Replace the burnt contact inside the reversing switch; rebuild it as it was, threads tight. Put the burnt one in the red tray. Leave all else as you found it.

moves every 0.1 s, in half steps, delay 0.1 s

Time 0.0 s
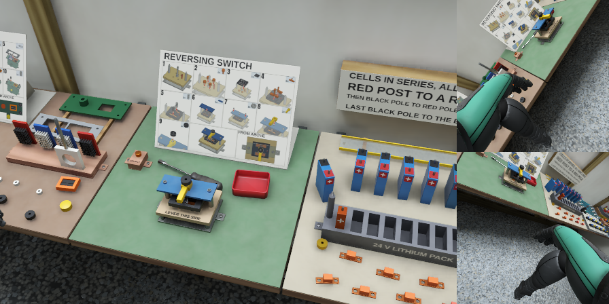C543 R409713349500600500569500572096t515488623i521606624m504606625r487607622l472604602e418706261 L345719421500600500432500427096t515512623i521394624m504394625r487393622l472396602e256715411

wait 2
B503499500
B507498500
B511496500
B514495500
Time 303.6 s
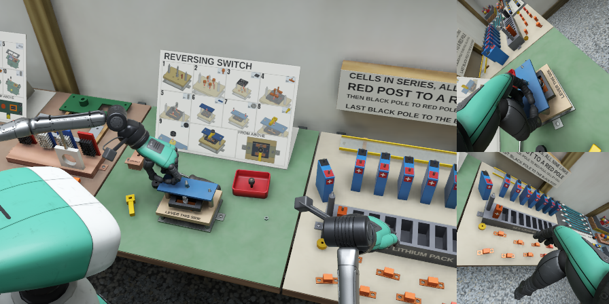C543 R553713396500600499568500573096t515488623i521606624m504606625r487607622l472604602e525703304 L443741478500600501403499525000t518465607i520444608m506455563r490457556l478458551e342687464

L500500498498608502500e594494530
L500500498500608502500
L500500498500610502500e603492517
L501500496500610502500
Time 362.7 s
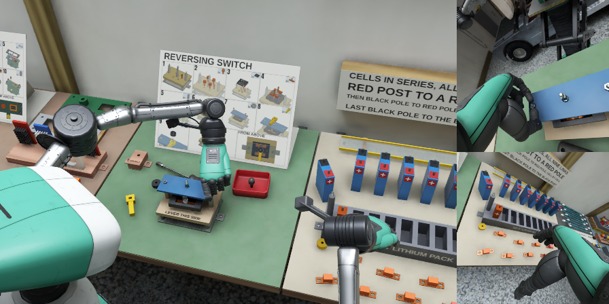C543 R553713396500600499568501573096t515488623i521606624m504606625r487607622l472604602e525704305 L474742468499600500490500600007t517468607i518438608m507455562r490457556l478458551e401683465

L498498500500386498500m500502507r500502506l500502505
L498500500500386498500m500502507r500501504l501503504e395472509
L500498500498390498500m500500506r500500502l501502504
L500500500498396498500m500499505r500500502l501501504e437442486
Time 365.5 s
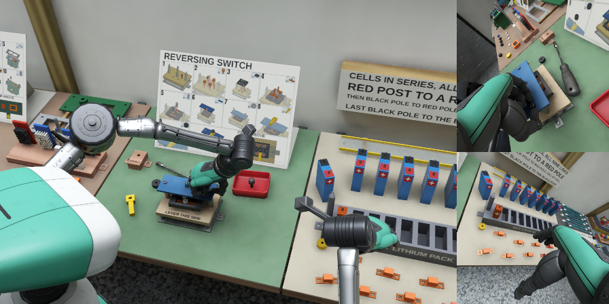C543 R553713396500600499568500573096t515488623i521606624m504606625r487607622l472604602e525704305 L473742467500600501594501466006t518468607i518438608m507457575r490459566l478461559e417671453

Lt500495499i501505500
hold
L501504496498500500500i501505500
Lt500502500i500505500
Lt500501499i500501499
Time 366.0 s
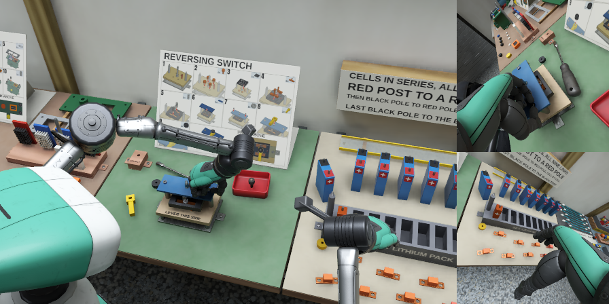C543 R553713396500600499568500573096t515488623i521606624m504606625r487607622l472604602e525704305 L473742467500600501594501466000t518465606i519442608m507457575r490459566l478461559e417671453

Lt500498498i500502498m500500498r500500499l501500499
Lt501495497i501504497m500500497r500500497l501500497
Lm500500497
L500498502498520500500t500495499i501505499m500500497r500500497l501500497
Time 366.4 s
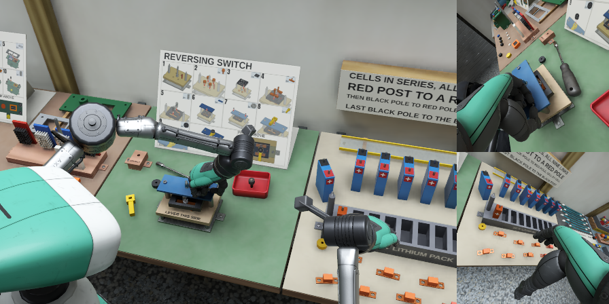C543 R553713396500600499568500573096t515488623i521606624m504606625r487607622l472604602e525704305 L473742467500600501594501466000t518465605i519443607m507457573r490459565l479461559e417671453

L499494506498546500500m500500497r500500497l501500498
L499494508498576500500m500500497l500500498
L499496506498598500500t501494497i501506497m500500497r500500497l500500498e451460514
L499496504498610500500i501506497m500500497l500500498
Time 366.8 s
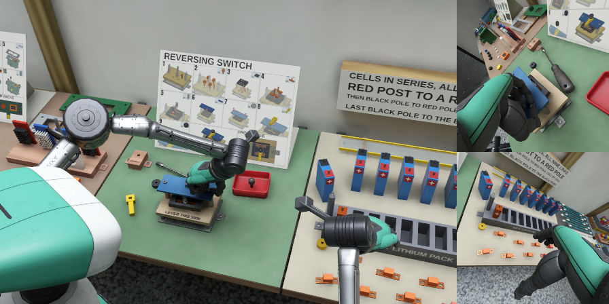C543 R553713396500600499568501573096t515488623i521606624m504606625r487607622l472604602e525704305 L473742468500600500580500440000t517465606i519444608m507457569r490460561l479461555e412668454

L499496504500612500500m500500497r500499497l500499498
L501496504500612500500e417478527
L502498502498612500500m500499497l500499499
L502498500498612500500r499499499l500499499
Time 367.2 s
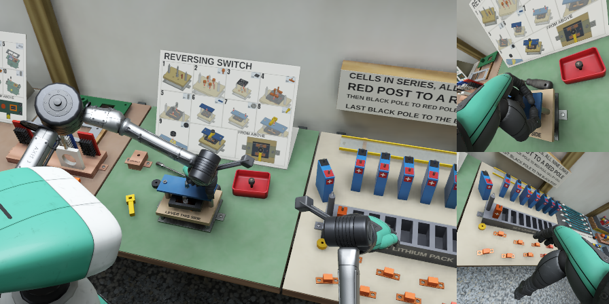C543 R553713396500600499568500573096t515488623i521606624m504606625r487607622l472604602e525704305 L473742469500600500513500401000t517465607i519445608m507457565r491459558l479460552e398662459

L502498500498612498500e393534537
L502498500498614498500
L502498500498612498500m500499499r500499499l500499499e412538520
L502496500498602498500
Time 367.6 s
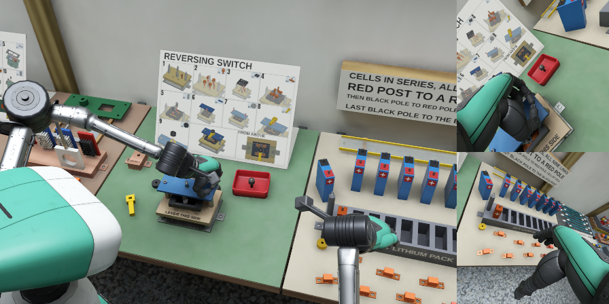C543 R553713397500600499568501573096t515488623i521606624m504606625r487607622l472604602e525704305 L473741470499600500437499422000t517465607i519445608m507456563r490458557l478459551e377667466

L502496500499590496500
L502496500499582496500
L502496498500580498500e483560516
L502496498500582498500e497584518
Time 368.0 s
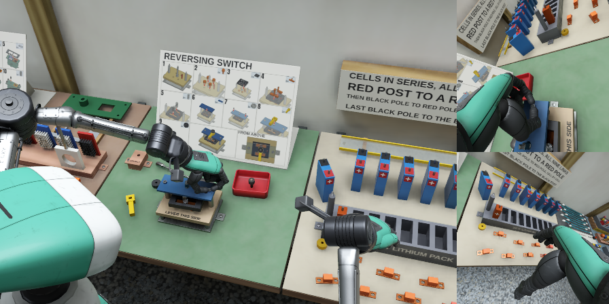C543 R553713396500600499568501573096t515488623i521606624m504606625r487607622l472604602e525704305 L474742470500600500402500479001t518465607i519445608m507455562r490457556l478458551e367673468

L502496498500586500500e514588516
L500496498500596500500
L500498498500606500500
L500496498500612500500
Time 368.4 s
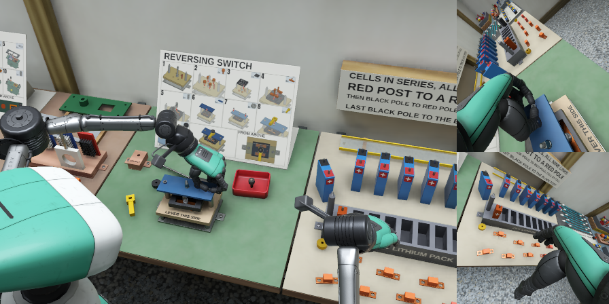C543 R553713397500600499568500573096t515488623i521606624m504606625r487607622l472604602e525704305 L474742469500600501405499531001t518466607i519445608m507455562r490457556l478458551e370689471

L500496498500612500500e603514492
L500496498500614502500
L498496498500614502500e618494471
L498496498502614502500
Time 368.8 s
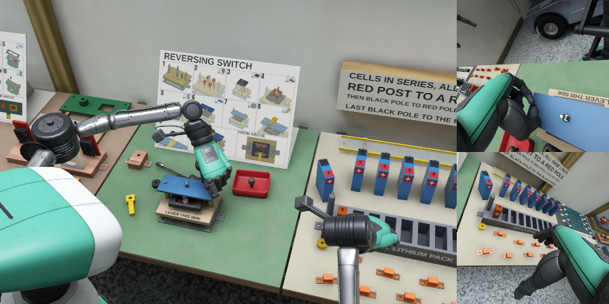C543 R553713396500600499568500573096t515488623i521606624m504606625r487607622l472604602e525704305 L474742468501600500464500593000t518465607i519444608m507455562r490457556l478458551e388693470

L498496498502606502500e602486458
L498496500502576502500
L498496500502548502500
L498496500502534502500
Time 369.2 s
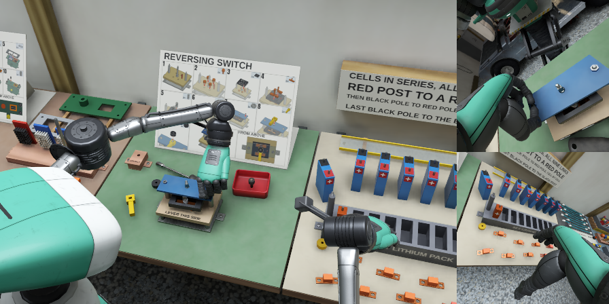C543 R553713396500600499568501573096t515488623i521606624m504606625r487607622l472604602e525704305 L473742468501600499533500594000t518465607i519444608m507455562r490457556l478458551e407692463

L498496500502532502500
L500496500502532502500e525486482
L500496500502532502500e523478482
L498496500502532500500e521470485
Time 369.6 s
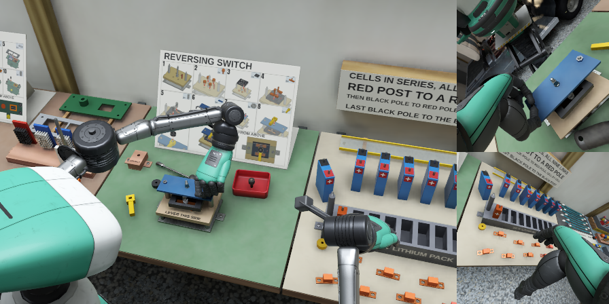C543 R553713396500600499568500573096t515488623i521606624m504606625r487607622l472604602e525704305 L473742468501600499552501586000t518465607i519444608m507455562r490457556l478458551e412691460

L498496502502542500500e521464481
L498496502502550500500e522460477
L498496502502538500500
hold
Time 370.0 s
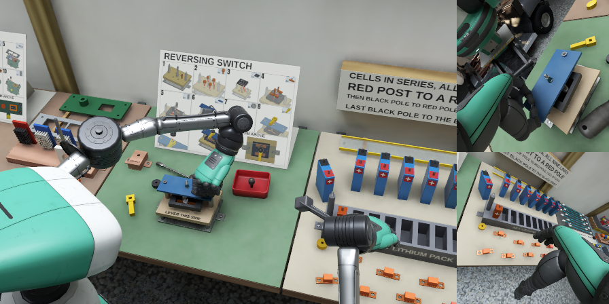C543 R553713396500600499568501573096t515488623i521606624m504606625r487607622l472604602e525704305 L473742467500600499576500565000t518465607i519444607m507455562r490457556l478458551e417685456

hold
L500496502i500504498
L502496502500492500500t500498499i500502500
L502496502500472500500t500501500i500499500
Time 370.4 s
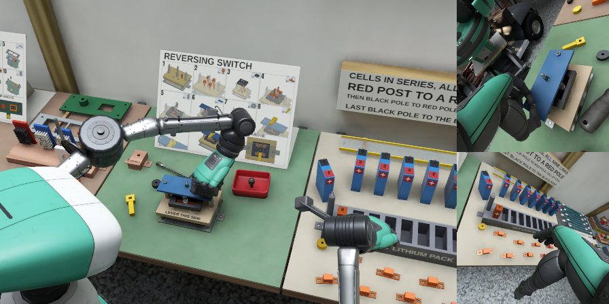C543 R553713396500600499568501573096t515488623i521606624m504606625r487607622l472604602e525704305 L473742467500600500581500559000t517465607i519444608m507455562r490457556l478458551e418684456

L500500502500448500500t500502500e486502514
L500502502500420500500t500503500i500498499
L500500502500398500500t500504500i500498499e437496540
L500500500500386500500i500497500
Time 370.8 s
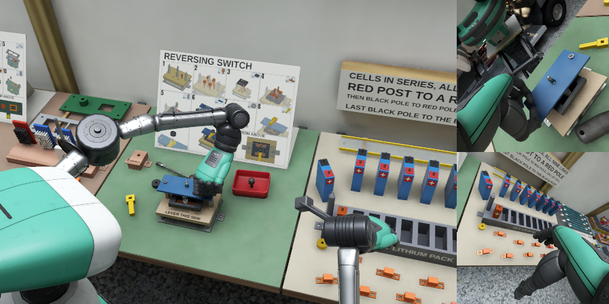C543 R553713396500600499568500573096t515488623i521606624m504606625r487607622l472604602e525704305 L473742468500600500556500583003t517466607i519442608m507455562r490457556l478458551e414684458

L500498500498384500500i500497500m500500501
L500498500498386498500m500501503r500501502l500501501
L500498500498386498500t500499500m500501506r500503503l501503503
L500498500498384498500m500500506r500502506l500501504e387480520
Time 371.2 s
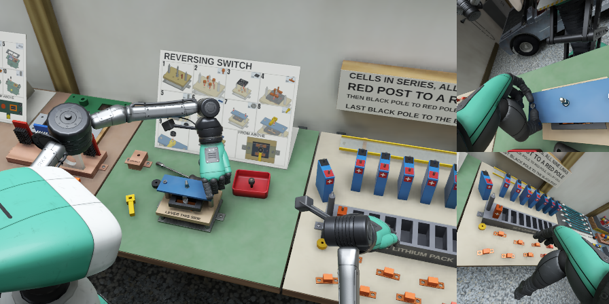C543 R553713396500600499568501573096t515488623i521606624m504606625r487607622l472604602e525704305 L473742468499600501479499598007t517469607i519439607m507455564r490458556l478458551e395683467

L500498500500386498500m500500506r500501504l500501503
L500500498500390498500i499499500m500501505r500500503l501501505e418456495
L500496498498394498500m500501504r500500502
L498498498498406498500r500500502l501500504e465426476
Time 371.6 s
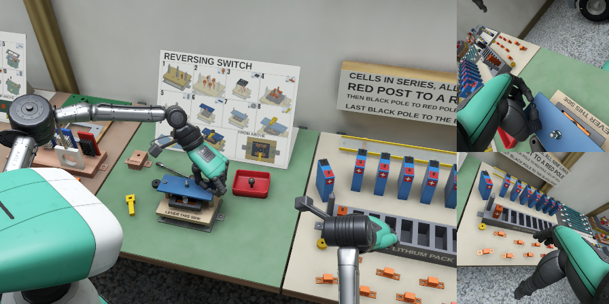C543 R553713397500600499568501573096t515488623i521606624m504606625r487607622l472604602e526704305 L474742469499600501415499553006t517468607i518439607m507456571r490460562l478461556e375677469

L499502496500418498500r500500502l500500502
L500500498500426500500m499500501r500500502
L498500498500432500500r500500502
L498502498500438502500
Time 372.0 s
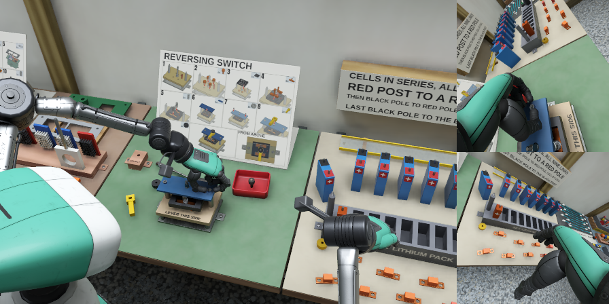C543 R553713396500600499568501573096t515488623i521606624m504606625r487607622l472604602e525704305 L474742469500600500400500494006t517468607i518438607m506457574r490460565l479461559e372660463

L499502496498442502500e519478485
L498504498500442502500e512504502
L498506500500426502500e516524515
L498508500502404502500i500500501e532544526
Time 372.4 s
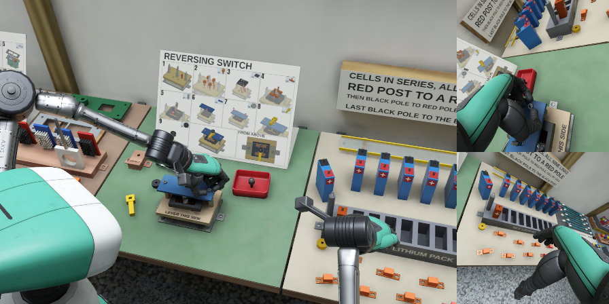C543 R553713396500600499568501573096t515488623i521606624m504606625r487607622l472604602e525704305 L474742468499600500409499458006t517468607i518438607m506457574r490460566l479461560e377653458

L498508500502390500500t501501500e552556527
L498508500502384502500e577546513
L498508502500384502500e595526491
L496508499499384504500i499498502e597512477
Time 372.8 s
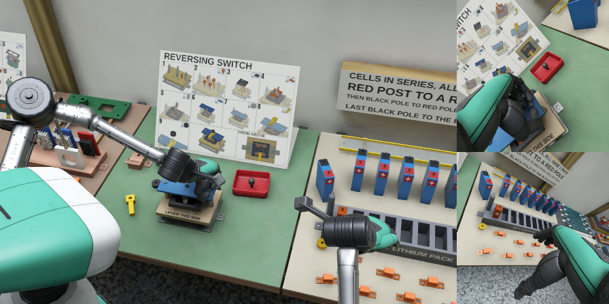C543 R553713396500600499568500573096t515488623i521606624m504606625r487607622l472604602e525704305 L473742468501600500456501410005t517468606i518439607m506457574r490460566l479461560e386662462

L496508499499384504500e598518471
L496506497500384502500e587528474
L496506497500384502500t500500501i499497503
L497506495498386502500e566540478
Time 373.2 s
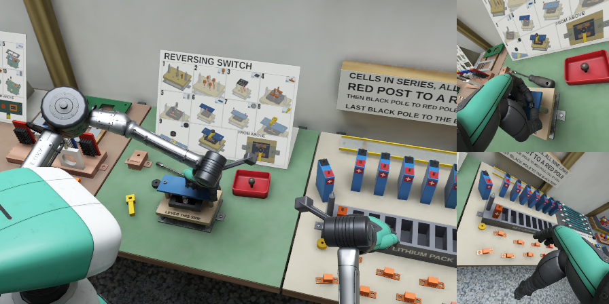C543 R553713396500600499568500573096t515488623i521606624m504606625r487607622l472604602e525704305 L473742468501600501545501410005t518468606i518439607m506457574r490460566l479461560e405665457

L499504496496400501500e554532478
L499504496496420501500
L499506496498450502500
L499504496498478500500i499497502
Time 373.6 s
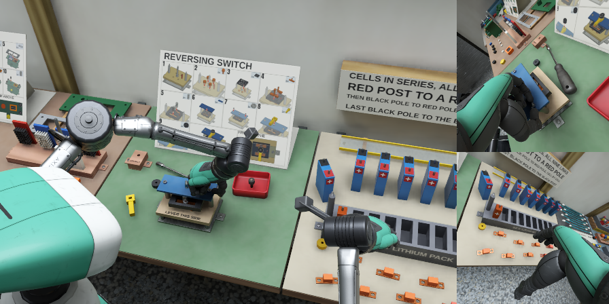C543 R553713396500600499568500573096t515488623i521606624m504606625r487607622l472604602e525704305 L473742468500600501589500455005t518468607i518439608m506457574r490460566l479461560e416671454

L499504496496494499500
hold
Lt500499499i499500501
Lt500495499i500505500
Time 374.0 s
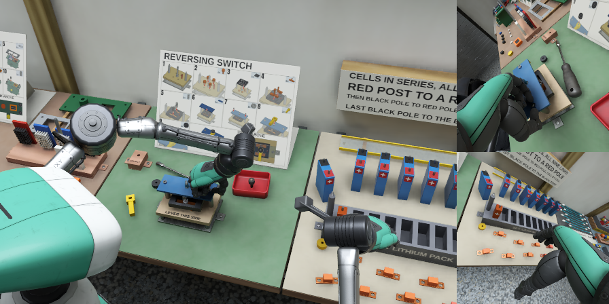C543 R553713396500600499568500573096t515488623i521606624m504606625r487607622l472604602e525704305 L473742467500600501595500470006t518468607i518438608m506457574r490460566l479461560e417673453

Lt500495500i501505500
Li501505500
Lt500503500i501505500
Lt500502499i500501499
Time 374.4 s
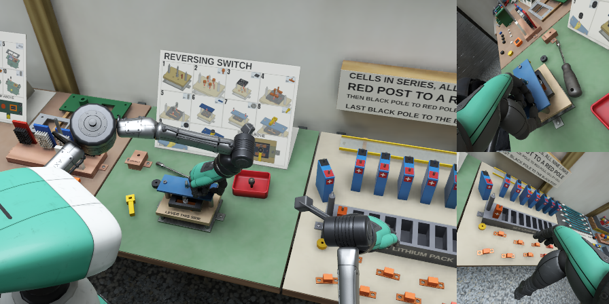C543 R553713396500600499568500573096t515488623i521606624m504606625r487607622l472604602e525704305 L473742467500600501595500470000t518464607i519442608m506457574r490460566l479461560e417673453

L500506498t501495496i501506496m500500498r500500498l500499499
Lt501488494i502511493m501500497r500500497l501500497
Lt501486493i502513493m501500497r500500497l501500497
L500500502498516500500m500500497r500500497l501499497e498488498
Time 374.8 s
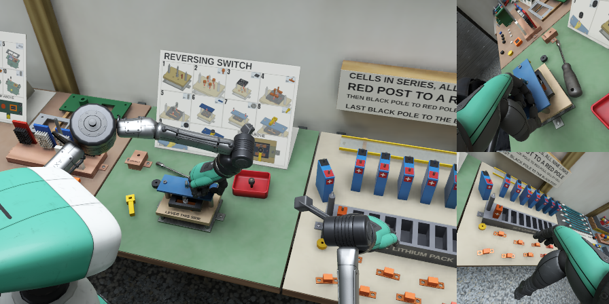C543 R553713396500600499568500573096t515488623i521606624m504606625r487607622l472604602e525704305 L473742467500600501595500470000t518465605i519444607m506457572r490460564l479461558e416673453

L499496506498540500500t501486493i502514492m500500497r500500497l501500497
L499494508498568500500m500500497r500500497l500500498
L501496508498590500500t503485491i502515490m500500497r500500497l500500498
L501496506498604502500e445460515
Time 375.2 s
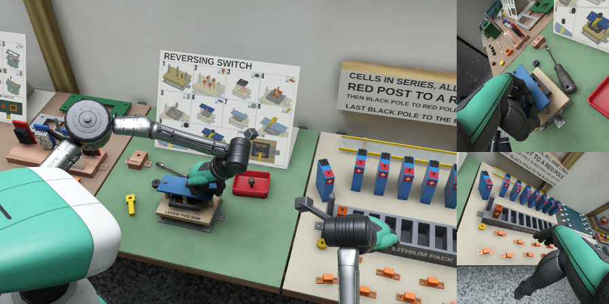C543 R553713396500600499568500573096t515488623i521606624m504606625r487607622l472604602e525704305 L472742468500600501588500453000t517464606i519444608m506457569r490460561l479461555e413669454

L501498506498608502500m500500497r500499498l500499498
L503498507498608500500
L503498507498606500500e417482527
L503498505498606500500m500499498r499499499l500499499
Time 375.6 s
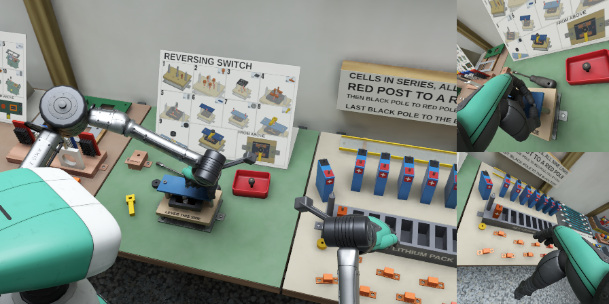C543 R553713396500600499568500573096t515488623i521606624m504606625r487607622l472604602e525704305 L473742469500600500526500403000t517465606i519444608m507457565r490459558l479460552e401663458

L506498503498608500500e401516534
L506498503498608500500
L506498501498608498500m500499499r500499499l500499499
L506498501498594498500
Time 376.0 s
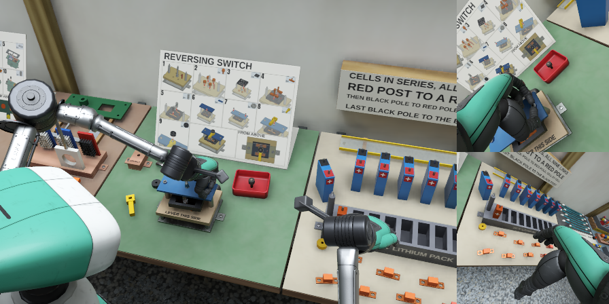C543 R553713396500600499568500573096t515488623i521606624m504606625r487607622l472604602e525704305 L473742470500600500461500408000t517465606i519445608m507456563r490459557l478459552e382665464

L504498499500576498500
L504498499500546498500
L504498499500520498500
hold
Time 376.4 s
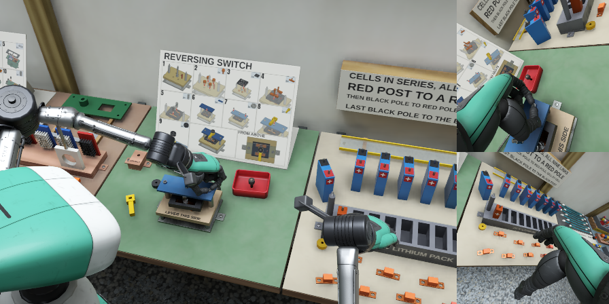C543 R553713397500600499568501573096t515488623i521606624m504606625r487607622l472604602e525704305 L473742470500600500414500448000t518465606i519445608m506455562r490458556l478458551e370670467

hold
L504498499498512500500
L504498499500526500500
L504498499500540500500
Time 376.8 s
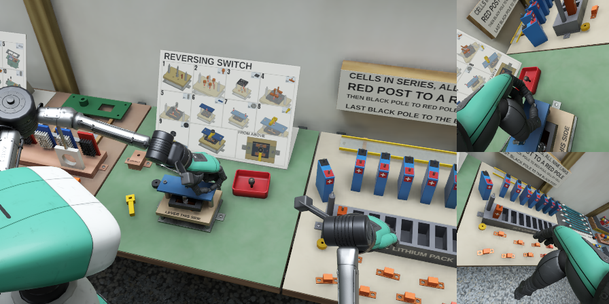C543 R553713396500600499568500573096t515488623i521606624m504606625r487607622l472604602e525704305 L473742470500600500412500453000t518465606i519445608m506455562r490458556l478458551e369671467

L504498499500550500500e489510502
L503498496500556498500
L503498496500556498500
L503496496500556500500
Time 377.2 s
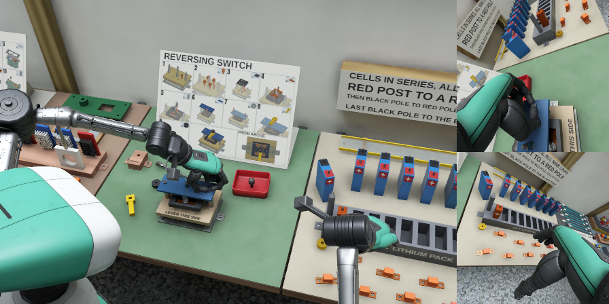C543 R553713396500600499568501573096t515488623i521606624m504606625r487607622l472604602e525704305 L473742470500600501401500485000t518465606i519445608m506455562r490458556l478458551e367674468

L503496496500556500500
L503498496500556500500
L501498496500558500500e523524506
L501498496500558500500
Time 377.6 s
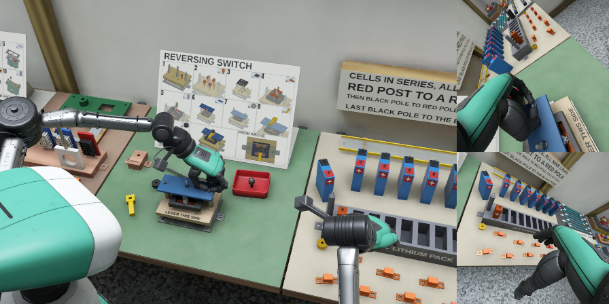C543 R553713397500600499568500573096t515488623i521606624m504606625r487607622l472604602e525704305 L474742470500600501403500525000t518465607i519445608m506455562r490458556l478458551e368681470

L501498496500558500500
L501496496500556500500
L501496496500556500500
L499496496500558500500e549508498
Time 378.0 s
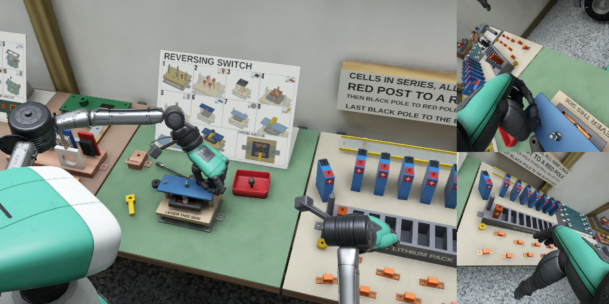C543 R553713397500600499568501573096t515488623i521606624m504606625r487607622l472604602e525704305 L474742469500600500421500562000t518465607i519445608m506455562r490458556l478458551e375685471

L499496496500558500500
L499496496502556500500
L498496498502556500500
L496496497500558500500
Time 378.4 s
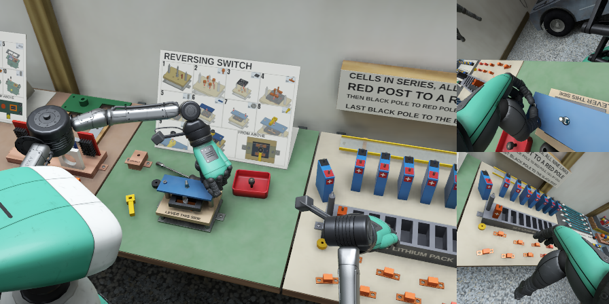C543 R553713397500600499568501573096t515488623i521606624m504606625r487607622l472604602e525704305 L474742469500600500452500588000t518465607i519445608m506455562r490458556l478458551e385688470

L496496497500556500500e557502487
L496496497502556500500
L496496497502556500500
L496496499502546500500
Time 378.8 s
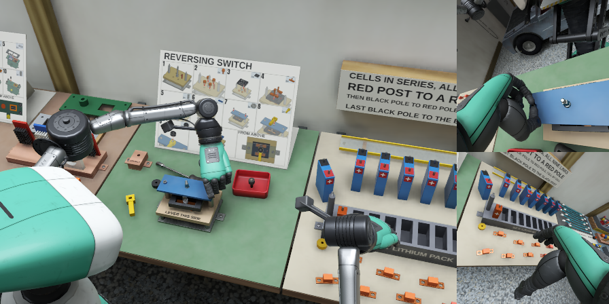C543 R553713397500600499568501573096t515488623i521606624m504606625r487607622l472604602e525704305 L474742468500600500491501600000t518465607i519445608m506455562r490458556l478458551e397689467

L496496499502534500500
L496496499502520500500
hold
hold
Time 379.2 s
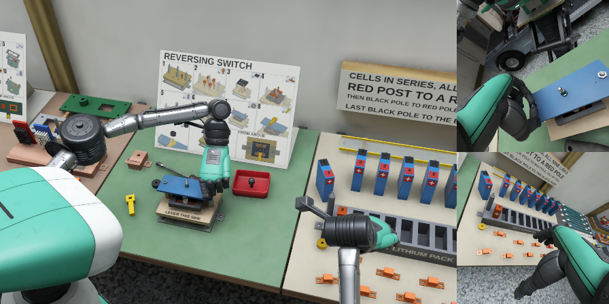C543 R553713396500600499568501573096t515488623i521606624m504606625r487607622l472604602e525704305 L474742468500600500517500599000t518465607i519445608m506455562r490458556l478458551e404690465

L496496499500510500500e509494495
L496496501500522500500e520492489
L496496501500534500500
L496498499502542500500
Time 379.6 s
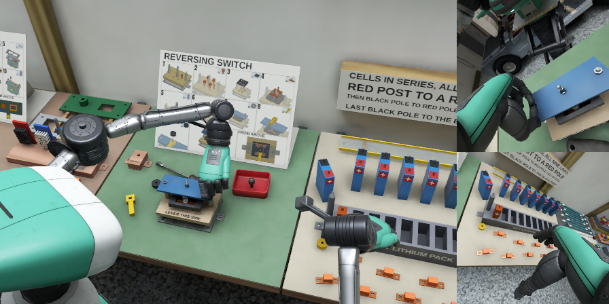C543 R553713397500600499568501573096t515488623i521606624m504606625r487607622l472604602e525704305 L474742468500600500523500597000t518465607i519445608m506455562r490458556l478458551e406689463

L496498501502548500500
L496498501502550500500
L496498501500548500500e527488482
L496498501500548500500e526470480
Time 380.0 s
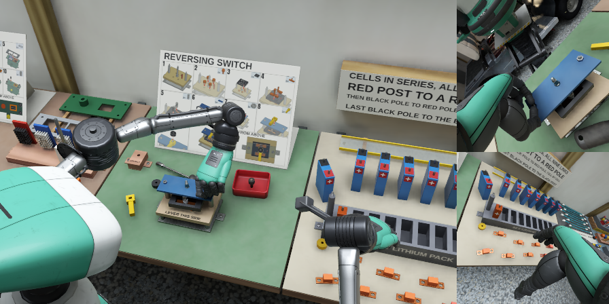C543 R553713396500600499568501573096t515488623i521606624m504606625r487607622l472604602e525704305 L473742468500600500555500583000t518465607i519444608m506455562r490458556l478458551e413689460

L496498501502548500500e524464480
L495498503502548500500t501485491i504515489r500499500e517468481
L495498503500540500500
L495498503500530500500e510484491
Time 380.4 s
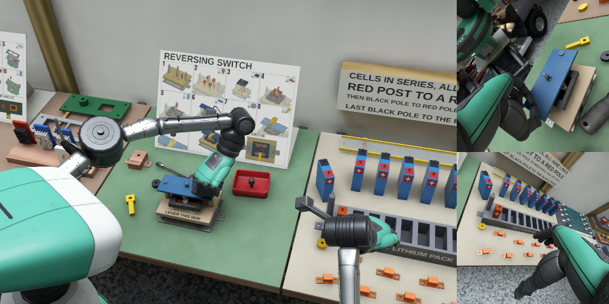C543 R553713396500600499568500573096t515488623i521606624m504606625r487607622l472604602e525704305 L473742467500600500580500560000t518465607i519444608m506455562r490458556l478458551e418684455

L497498504502516500500
L498500502500494500500
hold
hold
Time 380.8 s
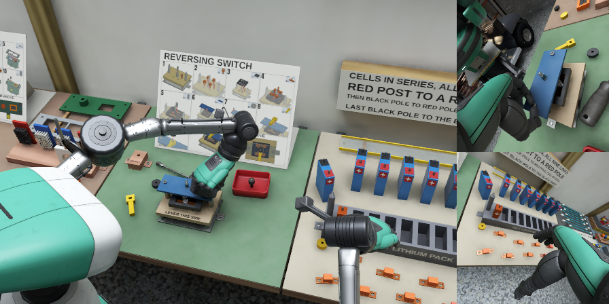C543 R553713396500600499568501573096t515488623i521606624m504606625r487607622l472604602e525704305 L473742467500600500588500548000t518465607i519445608m507455562r490457556l478458551e419682454

hold
hold
Lt500490494i502511493
Lt500498499i501503499
L500498502t500501500i499500500
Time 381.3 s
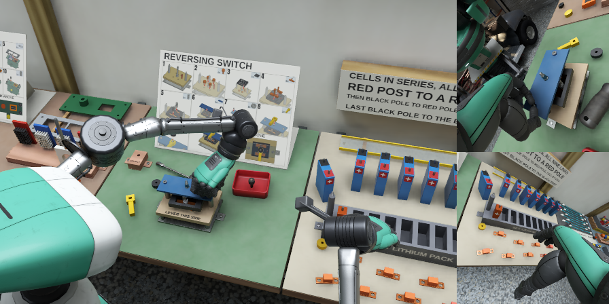C543 R553713396500600499568501573096t515488623i521606624m504606625r487607622l472604602e525704305 L473742467500600499585501552000t518465607i520444609m506455562r490457556l478458551e419682454

L500500500t500501500i496498500
Lt500502500i498497500
Lt500503500i499497500
Lt500506501i499493500m500501503r500501502l500501501
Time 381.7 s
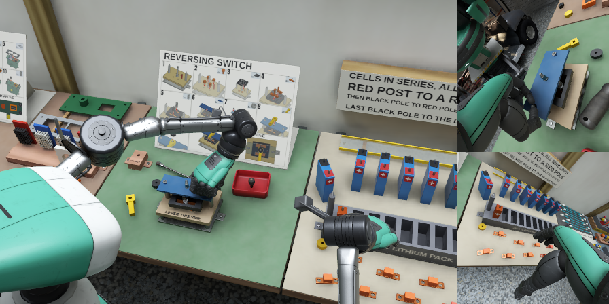C543 R553713397500600499568500573096t515488623i521606624m504606625r487607622l472604602e525704305 L473742467500600499585500552002t518466607i519444608m506455562r490457556l478458551e419682454

Lt500503500m500501506r500502504l501503503
Lt500501499i500497499r500501503l500501504
Lt500499499m500500506r500501506l500501503
L500498500m500500506l500499504
